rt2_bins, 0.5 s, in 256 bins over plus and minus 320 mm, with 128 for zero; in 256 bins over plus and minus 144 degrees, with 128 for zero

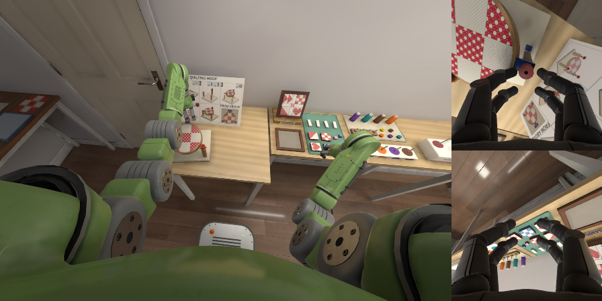R 514 -488 993, 33 -22 -92, 56 83 0, 34, tips 18 -25 146, 18 25 146, -18 25 147, -18 -25 146. L 680 269 1029, 1 0 -100, 91 41 0, 32, tips 19 24 147, 18 -24 147, -18 -23 146, -18 23 147. Base. Camera 102 6 1663, 51 5 -86, 10 -99 0

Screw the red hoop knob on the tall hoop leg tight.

0 128 128 128 128 128 128 187 128 128 128 128 128 128 128 128 128 128 128 128 131 134 128 128 128 183 190 128 128 128 128 128 128 128 128 128 128 128 128 128 128 128
